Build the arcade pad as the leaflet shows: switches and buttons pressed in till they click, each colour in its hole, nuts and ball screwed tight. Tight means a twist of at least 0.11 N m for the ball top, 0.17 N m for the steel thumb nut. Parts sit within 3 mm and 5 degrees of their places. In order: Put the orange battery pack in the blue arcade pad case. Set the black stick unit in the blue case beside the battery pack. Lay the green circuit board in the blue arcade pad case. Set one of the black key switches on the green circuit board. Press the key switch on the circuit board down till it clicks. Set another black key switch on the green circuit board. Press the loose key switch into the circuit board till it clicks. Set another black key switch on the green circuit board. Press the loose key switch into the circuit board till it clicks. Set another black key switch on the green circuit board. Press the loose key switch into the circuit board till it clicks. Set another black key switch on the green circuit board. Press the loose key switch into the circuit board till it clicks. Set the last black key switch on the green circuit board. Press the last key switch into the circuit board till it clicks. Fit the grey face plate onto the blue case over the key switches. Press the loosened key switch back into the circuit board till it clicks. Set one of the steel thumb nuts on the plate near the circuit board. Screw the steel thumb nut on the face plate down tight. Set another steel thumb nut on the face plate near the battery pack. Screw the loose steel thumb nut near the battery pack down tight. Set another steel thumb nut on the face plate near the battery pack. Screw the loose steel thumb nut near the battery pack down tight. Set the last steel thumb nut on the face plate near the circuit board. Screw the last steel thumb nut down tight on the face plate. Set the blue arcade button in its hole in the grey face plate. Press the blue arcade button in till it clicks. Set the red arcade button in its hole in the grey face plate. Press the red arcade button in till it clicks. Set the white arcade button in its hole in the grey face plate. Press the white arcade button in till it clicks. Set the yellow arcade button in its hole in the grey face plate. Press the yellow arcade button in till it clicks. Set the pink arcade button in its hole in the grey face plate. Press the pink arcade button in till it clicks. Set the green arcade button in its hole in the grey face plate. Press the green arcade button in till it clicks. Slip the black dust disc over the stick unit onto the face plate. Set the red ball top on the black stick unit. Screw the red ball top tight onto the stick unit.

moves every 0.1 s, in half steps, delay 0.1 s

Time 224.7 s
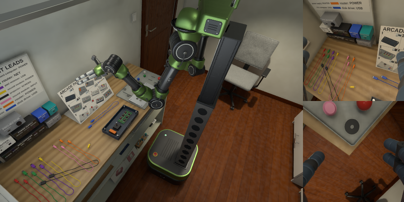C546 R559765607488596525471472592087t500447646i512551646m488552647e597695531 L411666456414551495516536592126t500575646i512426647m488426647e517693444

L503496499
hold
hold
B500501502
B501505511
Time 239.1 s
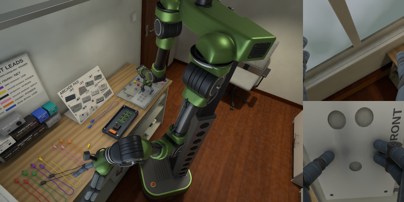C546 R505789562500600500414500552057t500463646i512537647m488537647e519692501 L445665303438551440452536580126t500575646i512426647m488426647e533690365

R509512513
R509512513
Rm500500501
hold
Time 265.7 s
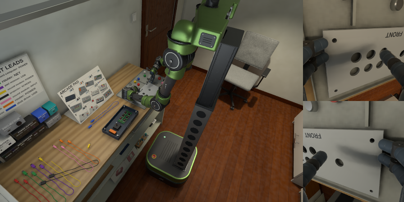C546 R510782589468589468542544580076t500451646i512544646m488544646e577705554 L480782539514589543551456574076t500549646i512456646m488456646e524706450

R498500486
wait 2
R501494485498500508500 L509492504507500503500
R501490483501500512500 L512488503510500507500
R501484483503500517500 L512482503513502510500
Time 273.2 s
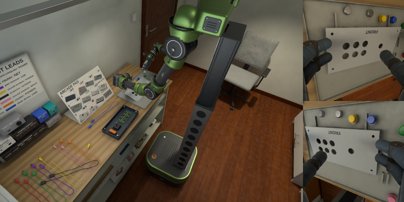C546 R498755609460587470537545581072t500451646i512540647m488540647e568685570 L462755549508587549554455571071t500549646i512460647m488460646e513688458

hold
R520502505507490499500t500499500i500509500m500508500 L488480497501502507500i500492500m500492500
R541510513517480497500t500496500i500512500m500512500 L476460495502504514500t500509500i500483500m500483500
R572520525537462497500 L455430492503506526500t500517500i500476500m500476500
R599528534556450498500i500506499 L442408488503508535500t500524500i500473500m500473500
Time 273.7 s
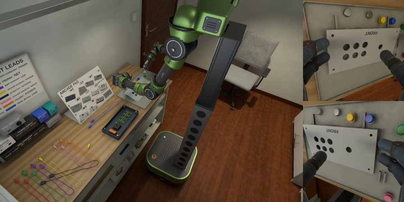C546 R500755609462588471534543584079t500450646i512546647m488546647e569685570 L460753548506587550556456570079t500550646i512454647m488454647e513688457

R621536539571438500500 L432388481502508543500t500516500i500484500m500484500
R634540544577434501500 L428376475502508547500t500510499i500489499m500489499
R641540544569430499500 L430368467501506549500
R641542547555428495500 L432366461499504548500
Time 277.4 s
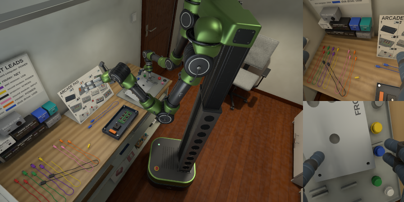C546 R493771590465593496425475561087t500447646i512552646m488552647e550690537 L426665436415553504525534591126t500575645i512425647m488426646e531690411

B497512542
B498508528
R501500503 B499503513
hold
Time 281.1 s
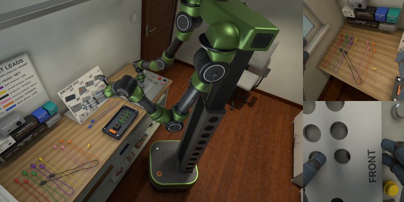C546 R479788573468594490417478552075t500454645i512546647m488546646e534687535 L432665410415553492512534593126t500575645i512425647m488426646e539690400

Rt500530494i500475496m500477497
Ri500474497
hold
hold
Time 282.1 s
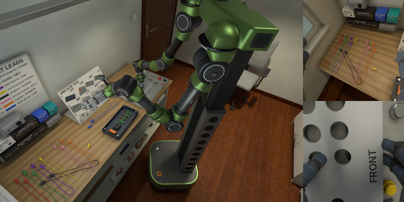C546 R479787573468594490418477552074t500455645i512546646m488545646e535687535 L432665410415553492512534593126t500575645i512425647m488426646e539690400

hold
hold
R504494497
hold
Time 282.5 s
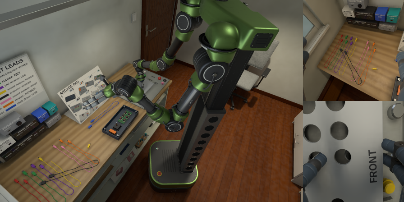C546 R479786573467594490418477552074t500455645i512546646m488545646e535687534 L432665410415553492512534593126t500575645i512425647m488426646e539690400

hold
hold
R501484498495500491500
R497474496491498482500
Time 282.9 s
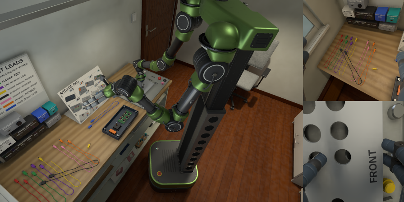C546 R479786573467594490418477552074t500455645i512546646m488545646e536687534 L432665410415553492512534593126t500575645i512425647m488426646e539690400

R493464486488488474500
R491464472487474472500
R490468451491454478500
R489474435494438484500
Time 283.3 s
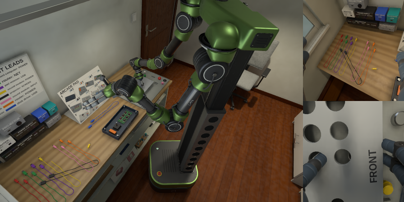C546 R478781570481596482412491546074t500455645i512546646m488545646e531685537 L432665410415553492512534593126t500575645i512425647m488426646e539690400

R489480420497428492500
R488482413500422496500
R487484410501420498500
R487484410500418500500
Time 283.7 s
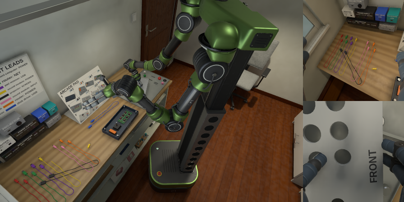C546 R476779558494597476401496509074t500455645i512546646m488545646e527685532 L432665410415553492512534593126t500575645i512425647m488426646e539690400

R486484409500418500500
R487484410500418500500
R486484409500420500500
R487486410500420500500
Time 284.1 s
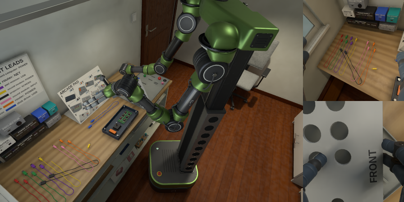C546 R474777544505597476406496465074t500455645i512546646m488545646e529688523 L432665410415553492512534593126t500575645i512425647m488426646e539690400

R487484410500420500500
R488486408500418500500
R486484407500418500500
R488486408500418500500
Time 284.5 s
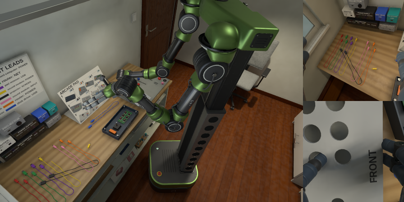C546 R472775530515597480431496428074t500455645i512546646m488545646e531689516 L432665410415553492512534593126t500575645i512425647m488426646e539690400

R487484410500418500500
R487484410500420500500
R486484409500420500500
R488486408500420500500
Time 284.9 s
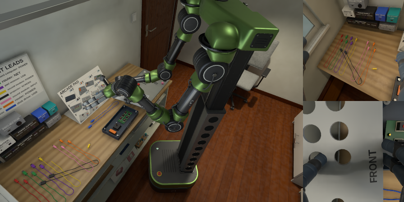C546 R470772516523597489469496405074t500455645i512546646m488545646e534690510 L432665410415553492512534593126t500575645i512425647m488426646e539690400

R488486408500418500500
R490486409499418502500
R490484409499418502500
R488484408499420502500
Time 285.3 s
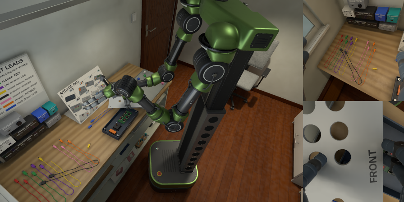C546 R468771502526597500513496401074t500455645i512546646m488545646e536690506 L432665410415553492512534593126t500575645i512425647m488426646e539690400

R488486408500420500500
R488488408500420500500
R489490411499420502500
R490492413499422502500
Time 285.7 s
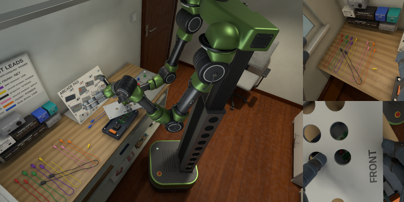C546 R466769487524597511554496416074t500455645i512546646m488545646e538690502 L432665410415553492512534593126t500575645i512425647m488426646e539690400

R493494421499428502500
R493498430499438502500
R494510446499452502500
R496524463499466502500
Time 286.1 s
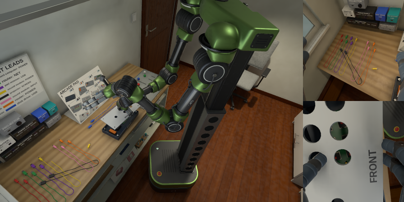C546 R464768475517597519582496443074t500455645i512546646m488545646e539690500 L432665410415553492512534593126t500575645i512425647m488426646e539690400

R499536479499480502500
R500542491
R502544496
R503542499
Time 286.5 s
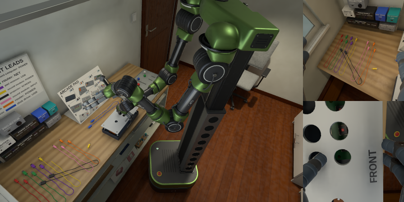C546 R464774471515597521588497453074t500455645i512546646m488545646e538690498 L432665410415553492512534593126t500575645i512425647m488426646e539690400

R502528501
R502514501
hold
hold
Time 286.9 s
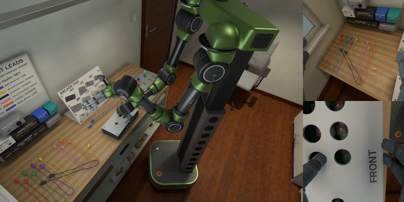C546 R464779471515597521588496453074t500455645i512546646m488545646e536689496 L432665410415553492512534593126t500575645i512425647m488426646e539690400

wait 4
R503498504
hold
hold
hold
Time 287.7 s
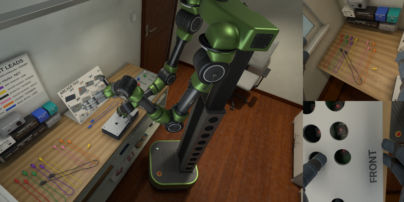C546 R464779472515597520588497453074t500455645i512546646m488545646e537689497 L432665410415553492512534593126t500575645i512425647m488426646e539690400

hold
R501500503
R501502503498498499500
R501502503
R501504503
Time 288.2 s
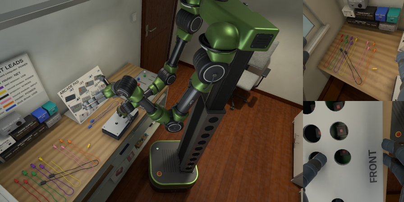C546 R464780472515597520588496453074t500455645i512546646m488545646e537689497 L432665410415553492512534593126t500575645i512425647m488426646e539690400

R502504501498500499500
R502506501
R502506501498500499500
R502506501498500499500
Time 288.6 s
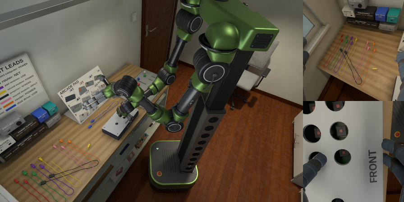C546 R464781472516597519588495453074t500455645i512546646m488545646e536689497 L432665410415553492512534593126t500575645i512425647m488426646e539690400

hold
hold
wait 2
R502500501498500499500
hold
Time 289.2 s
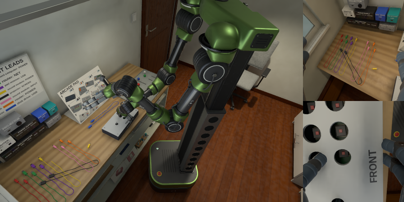C546 R464782472517597519588494454074t500455645i512546646m488545646e535689496 L432665410415553492512534593126t500575645i512425647m488426646e539690400

R502502501497500496500
R500502500497500496500
hold
hold
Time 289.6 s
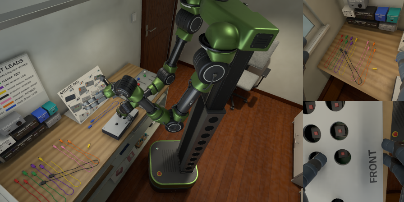C546 R464782472518597518588492454074t500455645i512546646m488545646e535689496 L432665410415553492512534593126t500575645i512425647m488426646e539690400

R502498501
R502498501
hold
hold
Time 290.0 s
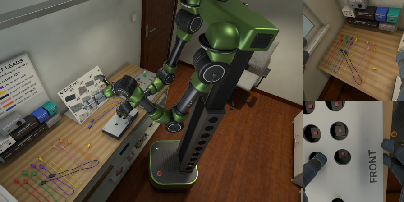C546 R464783472519597517588491454074t500455645i512546646m488545646e534689496 L432665410415553492512534593126t500575645i512425647m488426646e539690400

R502500501500500500500t500515499i500487500m500488500
Rt500499500i500500501m500500501
Rt500498500i500501500m500501500
Rt500497500i500502500m500502500
Rt500496500i500503500m500503500
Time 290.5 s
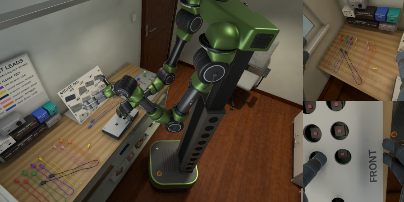C546 R464783472519597517588491454077t500454645i512548647m488548647e534689496 L432665410415553492512534593126t500575645i512425647m488426646e539690400

Rt500493501i500504500m500504500
Rt500492501i500503500
Rt500491501i500499500m500501500
Rt500491500
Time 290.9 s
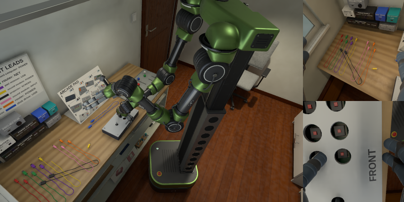C546 R464782472519597517588491454081t500454645i512552647m488551647e534689496 L432665410415553492512534593126t500575645i512425647m488426646e539690400

Rt500490500m500499500
hold
Rt500489499
Rt500488499
R499502502500500500500t500487499
R499502502501500503500
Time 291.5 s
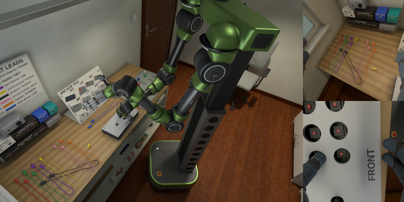C546 R464782472519597517588491454081t500452646i512550647m488551647e534689496 L432665410415553492512534593126t500575645i512425647m488426646e539690400

R501504503t500486498
R499504502503500504500t500486498
Rt500486498
Rt500486498
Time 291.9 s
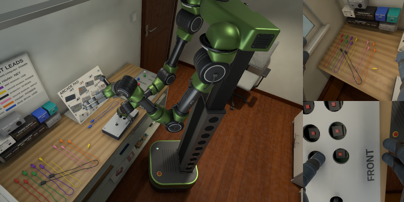C546 R465783472517597519588493454083t500451646i512550647m488551647e535689496 L432665410415553492512534593126t500575645i512425647m488426646e539690400

R498502504t500485498
hold
hold
R497500505t500484497
R496498505
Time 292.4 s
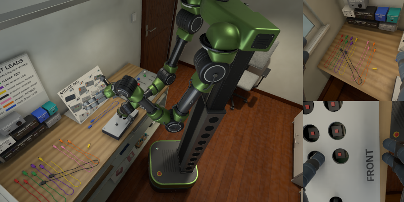C546 R465783471517597519588494453083t500450646i512550647m488551647e535689496 L432665409415553492512534593126t500575645i512425647m488426646e539690400

R496494505
R496494505
R498492504
R498490504t500494499
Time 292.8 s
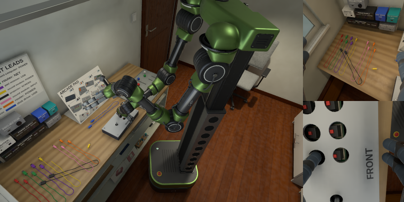C546 R464782472517597519588494454091t500442644i512550647m488551647e535689496 L432665410415553492512534593126t500575645i512425647m488426646e539690400

R498486504t500495499
R498480504t500496500
R500474504t500497500
R500468504t500499500
